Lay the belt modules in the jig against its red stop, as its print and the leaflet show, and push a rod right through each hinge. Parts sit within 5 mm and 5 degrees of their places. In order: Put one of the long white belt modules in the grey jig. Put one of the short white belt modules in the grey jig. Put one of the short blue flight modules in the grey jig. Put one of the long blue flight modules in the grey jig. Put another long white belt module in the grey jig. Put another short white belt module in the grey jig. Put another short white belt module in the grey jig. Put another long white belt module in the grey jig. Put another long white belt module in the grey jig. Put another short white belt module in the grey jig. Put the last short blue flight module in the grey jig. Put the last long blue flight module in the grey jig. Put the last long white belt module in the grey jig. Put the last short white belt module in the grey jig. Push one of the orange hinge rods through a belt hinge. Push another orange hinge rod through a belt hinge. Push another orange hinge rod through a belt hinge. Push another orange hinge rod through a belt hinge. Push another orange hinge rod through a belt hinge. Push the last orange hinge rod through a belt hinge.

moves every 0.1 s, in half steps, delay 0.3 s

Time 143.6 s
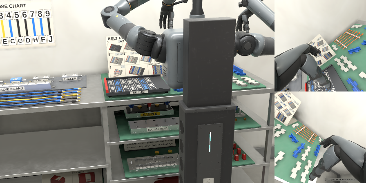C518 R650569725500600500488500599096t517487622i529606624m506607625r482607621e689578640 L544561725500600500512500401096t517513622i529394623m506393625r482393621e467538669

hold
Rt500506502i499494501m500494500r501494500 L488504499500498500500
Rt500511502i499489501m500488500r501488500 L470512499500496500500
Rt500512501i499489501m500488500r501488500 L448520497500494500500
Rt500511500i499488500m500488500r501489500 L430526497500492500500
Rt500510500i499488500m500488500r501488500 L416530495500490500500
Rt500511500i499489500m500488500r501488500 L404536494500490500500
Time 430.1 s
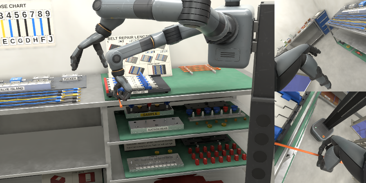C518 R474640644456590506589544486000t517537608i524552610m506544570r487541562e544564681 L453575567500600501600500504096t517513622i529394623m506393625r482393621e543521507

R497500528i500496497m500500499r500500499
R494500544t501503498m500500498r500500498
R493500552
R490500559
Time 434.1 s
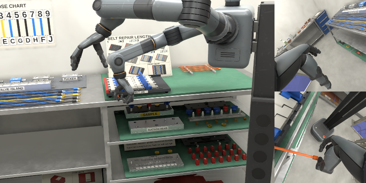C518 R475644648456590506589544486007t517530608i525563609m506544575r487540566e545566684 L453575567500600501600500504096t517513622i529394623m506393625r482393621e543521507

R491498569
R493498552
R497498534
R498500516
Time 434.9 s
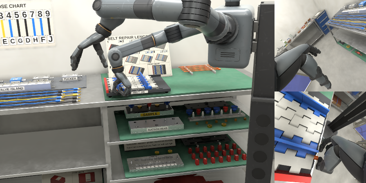C518 R472643673457590505589544486007t517530608i525563609m506544575r487540566e548565695 L453575567500600501600500504096t517513622i529394623m506393625r482393621e543521507

R503484490
R510468483
R524448486
R538438500500498500500t500502500i500498500
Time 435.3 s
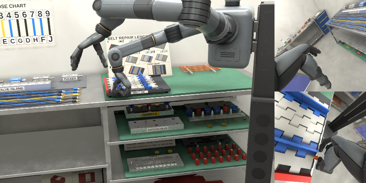C518 R472642673457590506589544486007t517530608i525563609m506544575r487540566e548565695 L453575567500600501600500504096t517513622i529394623m506393625r482393621e543521507

R556442526500492498500t501502499
R570456547499486494500t500501500
R580476564499480490500t500501500
R579494572501474488500t500502499i500498499m500500497r500500498e559496570
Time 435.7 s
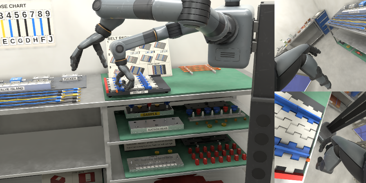C518 R476633671456590506589544487007t517530608i525563609m506544575r487540566e550560703 L453575566500600501600500504096t517513622i529394623m506393625r482393621e543521507

R579500576503474488500t500499500i500499500m500500501r500500501
R579502576503474488500t501502499i500497499m500500499r500500499
R581502577503474488500t500500501i500501501m500500502r500500501
R579500576503474490500
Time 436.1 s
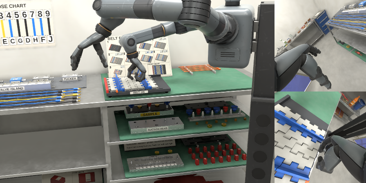C518 R493627683461592500592539500004t517532607i525561608m506544574r487540566e561557721 L453575567500600501600500504096t517513622i529394623m506393625r482393621e543521507

R579500576505472490500m500500501
R579500574505472490500
R579502574505474488500
R577500574505476488500
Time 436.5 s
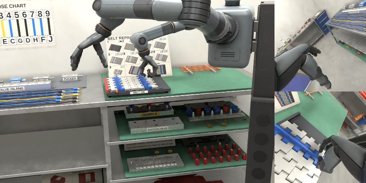C518 R510627700468595495593533519003t518532607i525560609m506544575r487540566e576553733 L453575567500600501600500504096t517513622i529394623m506393625r482393621e543521507

R577500574507474491500
R577500574507474493500
R577500572507474493500
R579500572509474491500
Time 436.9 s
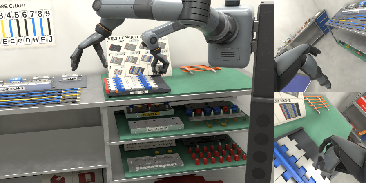C518 R527627716476597492589525539004t517532608i525561609m506544575r487540566e591547741 L453575567500600501600500504096t517513622i529394623m506393625r482393621e543521507

R579500574509474491500
R577500574509474493500
R579500572509474495500
R579498572509474495500
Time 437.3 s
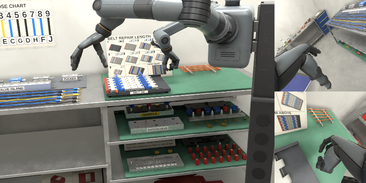C518 R547627734484598494579517559004t517532608i525561609m506544575r487540566e608540744 L453575567500600501600500504096t517513622i529394623m506393625r482393621e543521507

R579498574509474495500
R579500572509474493500
R579500572511474495500
R577498572510474497500
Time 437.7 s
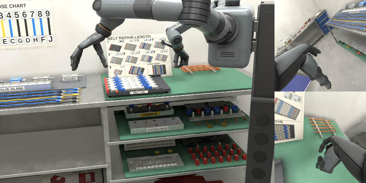C518 R564627751489599497566510575004t517532608i525561609m506544575r487540566e625531742 L453575567500600501600500504096t517513622i529394623m506393625r482393621e543521507

R579498572510474497500
R579498572510474497500
R581500573510474497500e539470468
R579500572510474497500e533476471
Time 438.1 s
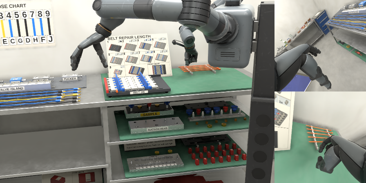C518 R582627767492600502550502587004t517532608i525561609m506544575r487540566e638522737 L453575567500600501600500504096t517513622i529394623m506393625r482393621e543521507

R577500572510474499500e527478475
R577502570510474499500
R564514559510478499500
R550526545508484501500
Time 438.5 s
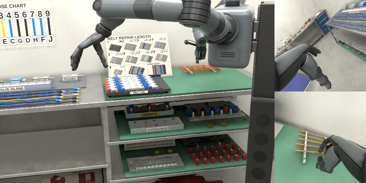C518 R597628781493600507533496594004t517532608i525561609m506544575r487540566e646515730 L453575567500600501600500504096t517513622i529394623m506393625r482393621e543521507

R527536527504490500500
R511536511
R502524502
hold
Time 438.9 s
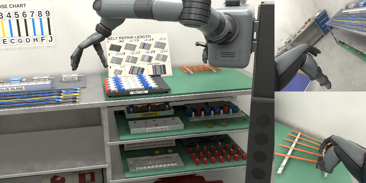C518 R612631795492599512516489598004t517532608i525561609m506544575r487540566e648514728 L453575567500600501600500504096t517513622i529394623m506393625r482393621e543521507

hold
hold
R500514500
R500528500
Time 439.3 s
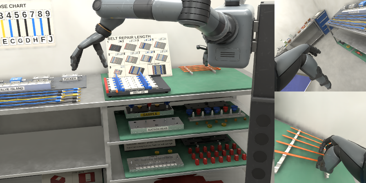C518 R613636795492599512515489598004t517532608i525561609m506544575r487540566e646516731 L453575567500600501600500504096t517513622i529394623m506393625r482393621e543521507

R500538500
R500540502
R500534500
R500522498
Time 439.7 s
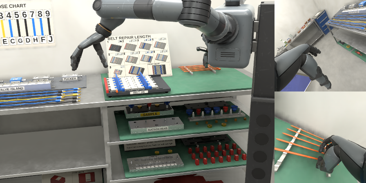C518 R613640795492599513515489598004t517532608i525561609m506544575r487540566e644518732 L453575567500600501600500504096t517513622i529394623m506393625r482393621e543521507

R500510498
hold
R500504500500500500500
Rt500503500i500497500
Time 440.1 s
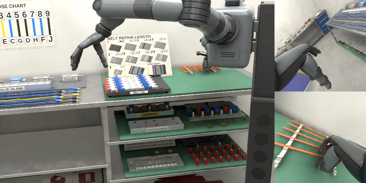C518 R612646795492599513516489598004t517532608i525561609m506544575r487540566e641523736 L453575567500600501600500504096t517513622i529394623m506393625r482393621e543521507

Rt500505500i500495500
Rt500505500
Rt500499499i500495500
Ri500495500
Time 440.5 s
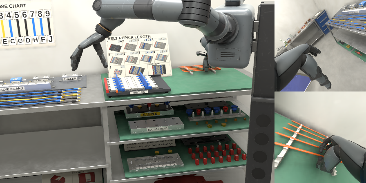C518 R612646795492599513516488598002t517533608i525559609m506544575r487540566e641523736 L453575567500600501600500504096t517513622i529394623m506393625r482393621e543521507

Rt500498500
Rt500502499i500500499
Rm500500498r500500498
R500498498t500504499i500499499m500500497r500500497
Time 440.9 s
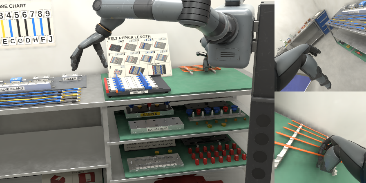C518 R613646795492599513516488598000t517534607i524553609m506544575r487540566e641523736 L453575567500600501600500504096t517513622i529394623m506393625r482393621e543521507

R502492500m500500497
R502486500m500500497r500501498
R500480500
R500476500
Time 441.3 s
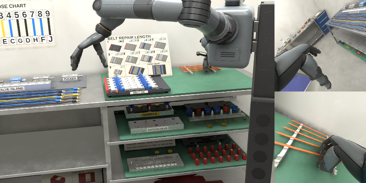C518 R612646795492599513516489598000t517535607i525553608m506544573r487540565e641523736 L453575567500600501600500504096t517513622i529394623m506393625r482393621e543521507

R500476500m500500499r500500499
R500478500
R500486500
hold
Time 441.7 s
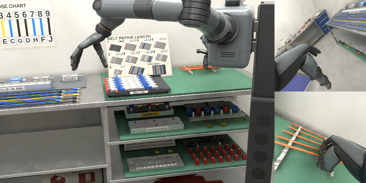C518 R613641795492599513516488598000t517536607i524553608m506544570r487541563e643520734 L453575567500600501600500504096t517513622i529394623m506393625r482393621e543521507

hold
R500482500
R500460498
R497440494
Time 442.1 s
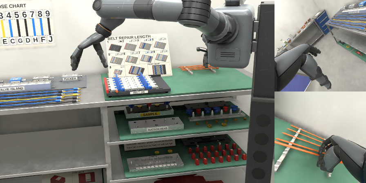C518 R613639795492599513516489598000t517536607i524553608m506544570r487541562e644518733 L453575567500600501600500504096t517513622i529394623m506393625r482393621e543521507

R489432485500504500500e530466463
R470444461496512500500
R450466435494518499500
R440486421494522499500
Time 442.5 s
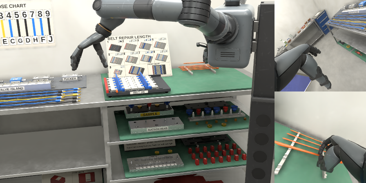C518 R612632795492599513516488598000t517536607i524553608m506544570r487541562e647514729 L453575567500600501600500504096t517513622i529394623m506393625r482393621e543521507

R434498417492524501500
R434504415492526501500
R434504415492526499500
R434502415492524499500
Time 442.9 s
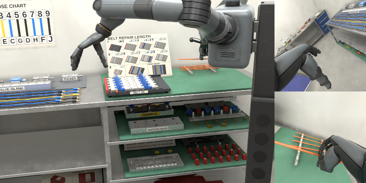C518 R601623780494599511530492595000t517536607i524553608m506544570r487541562e650510725 L453575567500600501600500504096t517513622i529394623m506393625r482393621e543521507

R434502417494524501500
R434502415494526501500
R434504415492526501500
R434502415492524501500
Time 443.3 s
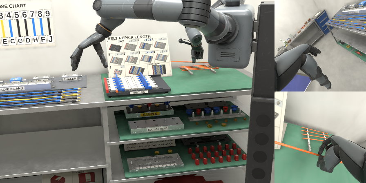C518 R589623764495600507545496589000t517536607i524553608m506544570r487541562e644516731 L453575567500600501600500504096t517513622i529394623m506393625r482393621e543521507

R436502417494524501500e428546533
R436502417494524503500e423542526
R434502415494524503500
R436502415494524503500
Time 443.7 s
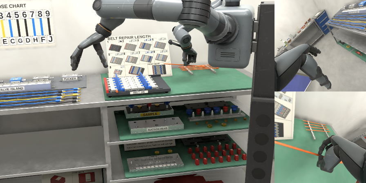C518 R573623743495600503563501577000t517536607i524553608m506544570r487541562e632526740 L453575567500600501600500504096t517513622i529394623m506393625r482393621e543521507

R436502415494524503500
R436502415494524503500
R436502415494524503500
R436500415493524505500
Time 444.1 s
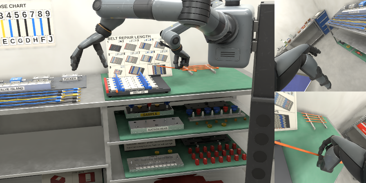C518 R561623726493600500575505566000t517536607i524553608m506544570r487541562e614536744 L453575567500600501600500504096t517513622i529394623m506393625r482393621e543521507

R436500415493524505500
R436500415493524505500e418524472
R436502415493524505500e417512465
R436502415495524506500e422516460
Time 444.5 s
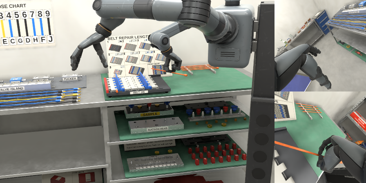C518 R547624708490600498586509551000t517536607i524553608m506544570r487541562e596547742 L453575567500600501600500504096t517513622i529394623m506393625r482393621e543521507

R436502415495524506500e430524457
R438500415495524506500
R438500415495524506500
R436500415495524508500
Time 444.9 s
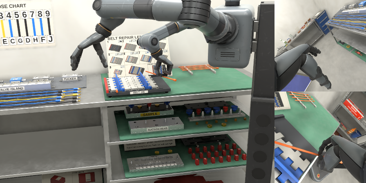C518 R531624687486599496594514532000t517536607i524553608m506544570r487541562e578552734 L453575567500600501600500504096t517513622i529394623m506393625r482393621e543521507

R436500415495524508500
R438502415495524508500
R436502415497524508500
R436500415497524508500
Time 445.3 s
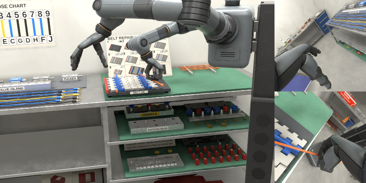C518 R518624670482598497597518516000t517536607i524553608m506544570r487541562e563557723 L453575567500600501600500504096t517513622i529394623m506393625r482393621e543521507

R436504417497522508500
R433522429497518508500
R431540445497514506500
R439552470500508504500
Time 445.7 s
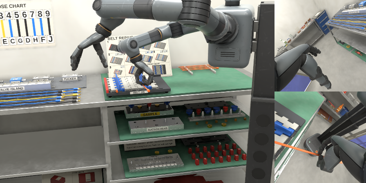C518 R503624649477597499597523495000t517536607i524553608m506544570r487541562e552560707 L453575567500600501600500504096t517513622i529394623m506393625r482393621e543521507

R451556489
R464548500
R474536503500500502500
R488518503
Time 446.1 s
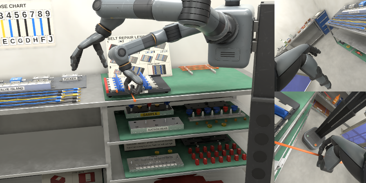C518 R490632639475597500596525486000t517536607i524553608m506544570r487541562e545563688 L453575567500600501600500504096t517513622i529394623m506393625r482393621e543521507

R496506502
hold
hold
R499498506
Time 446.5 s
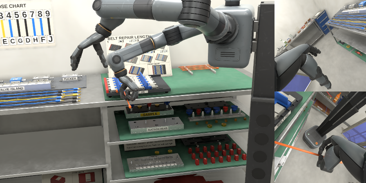C518 R484639639474597500596525486000t517536607i524553608m506544570r487541562e544565678 L453575567500600501600500504096t517513622i529394623m506393625r482393621e543521507

R497498510
R497500512
R498500516
R498500518502502500500
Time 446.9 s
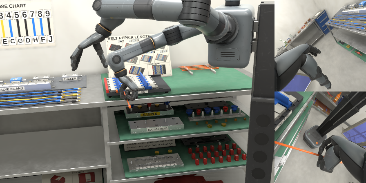C518 R484640640474597500596526486000t517536607i524553608m506544570r487541562e544565679 L453575567500600501600500504096t517513622i529394623m506393625r482393621e543521507

R498500518
R498498520
R498500520
R499500514
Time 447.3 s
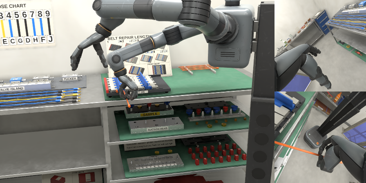C518 R484640643474597501595526485000t517536607i524553608m506544570r487541562e544565680 L453575567500600501600500504096t517513622i529394623m506393625r482393621e543521507

hold
hold
hold
hold
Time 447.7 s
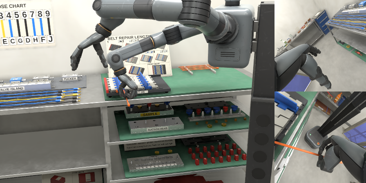C518 R483640646474596501595526485000t517536607i524553608m506544570r487541562e545565682 L453575567500600501600500504096t517513622i529394623m506393625r482393621e543521507

R497500512t501501500i500497498
R495500528t501502500m500500499r500500499
R494500542m500500498
R493500550r500501498
R492500559m500500498
R491500565
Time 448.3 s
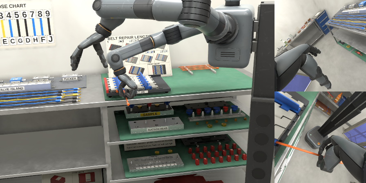C518 R482640649474596501595526485000t517536607i524552608m506544570r487541562e545564683 L453575567500600501600500504096t517513622i529394623m506393625r482393621e543521507

R491500563
R490500555
R491500545
R494498536i500498499
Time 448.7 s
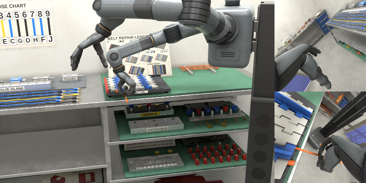C518 R481640659474597501595526485000t517537607i524552608m506544567r487542560e546564689 L453575567500600501600500504096t517513622i529394623m506393625r482393621e543521507

R498498520500500502500t500501500i500499500
R499500506t500499500i500501500
Rt500498500
Rt500497500i500502500
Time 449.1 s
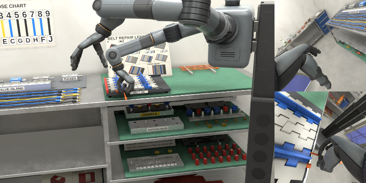C518 R479640672474597501595526485000t517537607i524553608m506544567r487542560e546563691 L453575567500600501600500504096t517513622i529394623m506393625r482393621e543521507

Rt500497500i500503500
Rt500494500i501508500m500500502r500499502
Ri501508500m500500505r500499504
Rt500497500m500500506r500499505
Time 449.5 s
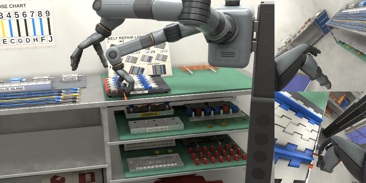C518 R479640672473596501595527485000t517536607i525554609m506544567r487542560e546563692 L453575567500600501600500504096t517513622i529394623m506393625r482393621e543521507

Rm500500505r500499504
R500500498m500500503
R502500480r500500502
R506500460m500500501
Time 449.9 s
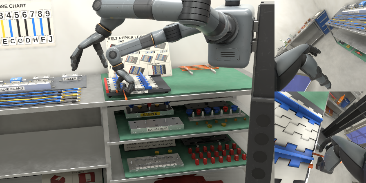C518 R479640672473596501595527485006t517530607i525561609m506544570r487541563e546563692 L453575567500600501600500504096t517513622i529394623m506393625r482393621e543521507

R510500439
R512502423
R513502409
R514502401
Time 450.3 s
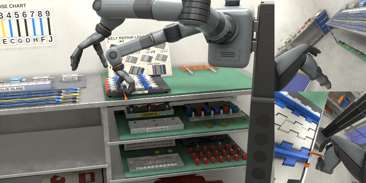C518 R479640669473596501595527485007t517530607i525563609m506544574r487540566e546563691 L453575567500600501600500504096t517513622i529394623m506393625r482393621e543521507

R513502409
R512504427
R506502460
R503500488
